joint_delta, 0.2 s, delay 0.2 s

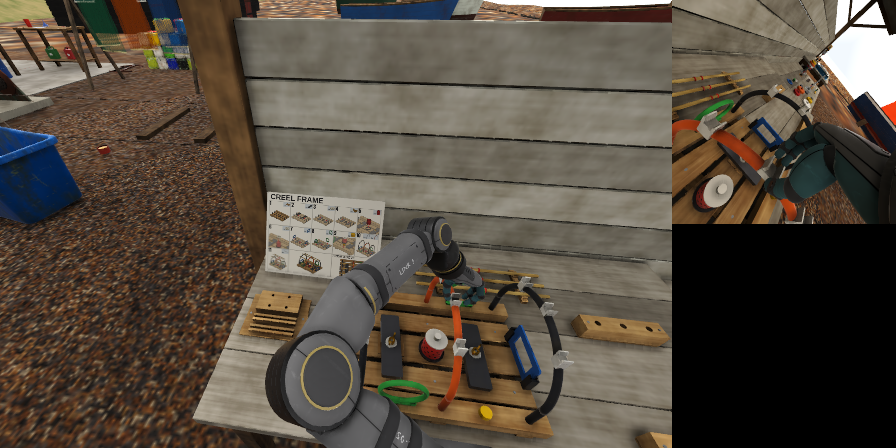R joints -78 60 -98 114 27 65 61, 418 -52 291, -2 0 -100, 2 -100 -1, 26, tips 12 20 104, 20 59 105, 5 59 106. Torso joints 575. Base. Camera 24 171 817, 75 10 -65, 13 -99 0

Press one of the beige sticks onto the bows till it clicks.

R496481458465471545488502t500499500i500501500m500501499 B500500500
